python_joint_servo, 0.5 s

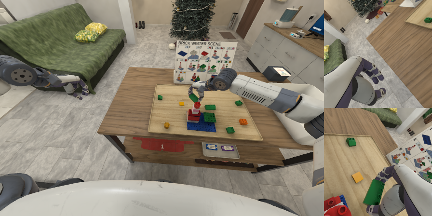R joints 78 47 -86 99 67 -52 24, 601 -152 892, 0 0 -100, 83 55 0, 57, tips 15 11 125, 24 83 125, 6 83 125, -10 42 56, -22 42 51. L joints 62 95 -59 116 85 -56 15, 469 429 991, 0 0 -100, -99 17 0, 16, tips 15 -31 124, 24 -62 126, 6 -62 125, -10 -40 66, -22 -39 60. Torso joints 659. Base. Head 5 51. Camera 126 6 1364, 62 6 -78, 9 -100 0
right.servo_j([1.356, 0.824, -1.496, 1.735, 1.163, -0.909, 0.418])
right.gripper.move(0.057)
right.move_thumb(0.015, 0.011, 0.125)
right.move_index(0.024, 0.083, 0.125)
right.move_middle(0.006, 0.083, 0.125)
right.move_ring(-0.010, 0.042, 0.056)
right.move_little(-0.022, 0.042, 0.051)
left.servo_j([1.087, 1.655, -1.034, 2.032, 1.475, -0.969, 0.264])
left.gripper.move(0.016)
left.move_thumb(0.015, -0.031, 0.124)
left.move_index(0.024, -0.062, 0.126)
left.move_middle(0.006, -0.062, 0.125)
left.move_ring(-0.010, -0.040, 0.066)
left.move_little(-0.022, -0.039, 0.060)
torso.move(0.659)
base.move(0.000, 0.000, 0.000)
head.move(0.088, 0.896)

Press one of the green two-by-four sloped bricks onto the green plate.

right.servo_j([1.276, 1.055, -1.513, 2.124, 0.756, -1.174, 1.164])
right.gripper.move(0.042)
right.move_thumb(0.019, 0.056, 0.111)
right.move_index(0.022, 0.059, 0.121)
right.move_middle(0.006, 0.059, 0.119)
right.move_little(-0.021, 0.041, 0.052)
left.servo_j([1.086, 1.654, -1.034, 2.030, 1.473, -0.969, 0.264])
left.move_thumb(0.015, -0.032, 0.124)
left.move_middle(0.006, -0.063, 0.126)
left.move_little(-0.021, -0.039, 0.060)
